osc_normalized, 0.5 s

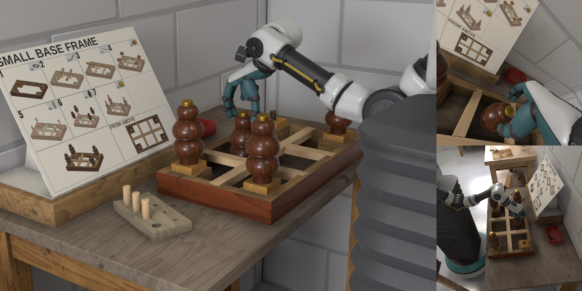R 592 -206 130, 0 0 -100, 99 -17 0, 56, tips 15 11 125, 24 82 126, 6 82 126, -10 41 65, -22 40 58. Base. Camera -251 940 566, 59 -73 -34, -78 -62 -1

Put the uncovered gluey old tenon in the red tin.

[0.055, -0.273, 0.165, 0.002, 0.001, 0.065, 0.32, 0.000, 0.020, -0.001, 0.000, -0.051, -0.001, 0.000, -0.039, -0.001, -0.006, 0.000, 0.000, 0.002, 0.008, 0.001, 0.000, 0.000, 0.000]
